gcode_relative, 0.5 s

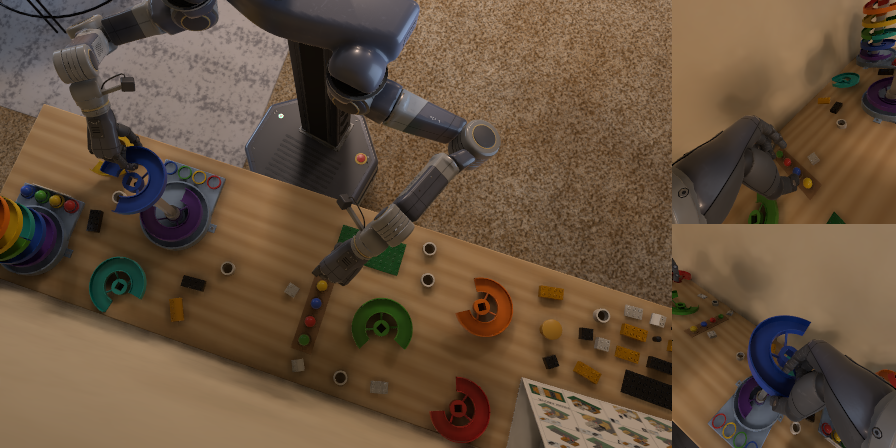R 443 -164 1079, -9 26 -96, 92 40 2, 20, tips 15 22 124, 14 69 125, 7 45 63, -10 43 56, -22 42 51. L 432 330 997, 1 -28 -96, -97 24 -8, 27, tips 15 -17 124, 15 -76 126, 7 -43 74, -10 -40 66, -21 -39 59. Base. Camera 579 442 2250, -19 -11 -98, -49 87 0

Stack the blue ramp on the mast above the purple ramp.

T1 G91 G1 X0.0 Y0.2 Z-23.1 A0.0 B0.0 C0.0 S4.7
T2 G91 G1 X0.0 Y0.0 Z0.0 A0.0 B0.0 C0.0 S27.4
